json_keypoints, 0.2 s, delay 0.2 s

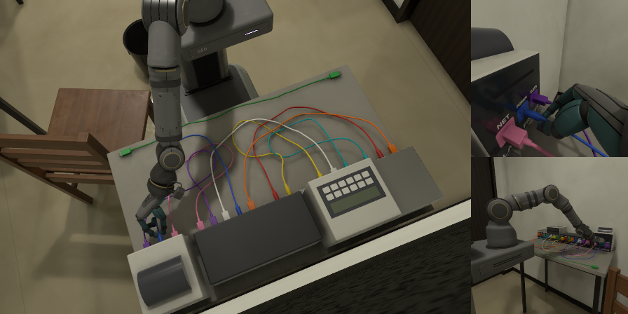R 626 -332 52, 67 0 -75, 0 -100 0, 2, tips 13 29 104, 13 49 106, 5 37 62. Base. Camera 845 -157 974, -34 9 -94, 37 93 -5
{"arm": {"points": [545.9, -332.3, 141.4, 625.7, -321.5, 51.9, 625.7, -343.2, 51.8], "thumb": [12.8, 28.9, 104.5], "index": [13.2, 49.4, 105.6], "middle": [4.8, 37.0, 62.2]}, "base": [0.0, 0.0, 0.000]}

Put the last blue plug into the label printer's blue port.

{"arm": {"points": [553.3, -327.7, 142.6, 633.4, -321.2, 52.9, 632.6, -341.2, 53.0], "thumb": [13.0, 33.4, 103.2], "index": [13.9, 43.0, 104.1], "middle": [4.7, 37.1, 62.3]}, "base": [0.1, 0.0, 0.000]}
